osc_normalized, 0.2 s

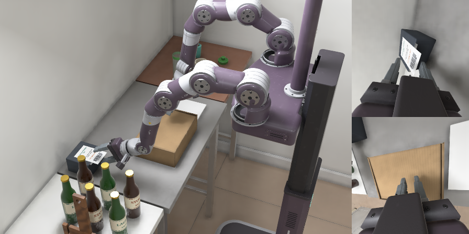R 473 -50 144, 24 26 -94, 7 -96 -25, 22. L 640 270 93, 87 13 -48, -48 -1 -88, 52. Base. Camera -203 1431 1443, 31 -71 -63, -92 -40 0

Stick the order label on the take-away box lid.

[0.026, -0.018, 0.007, 0.000, 0.000, 0.000, 0.53, 0.013, 0.002, -0.007, 0.000, 0.000, 0.000, -0.10, 0.000, 0.000, 0.000]
